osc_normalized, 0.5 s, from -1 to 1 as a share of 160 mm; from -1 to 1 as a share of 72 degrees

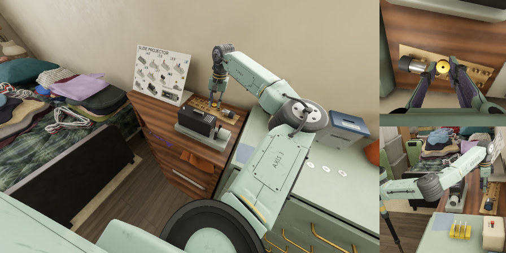R 809 93 908, 0 0 -100, 5 100 0, 27. Camera 231 27 1321, 65 24 -72, 34 -94 0

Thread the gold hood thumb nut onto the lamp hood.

[-0.342, 0.296, 0.310, -0.002, -0.001, 0.283, 0.99]
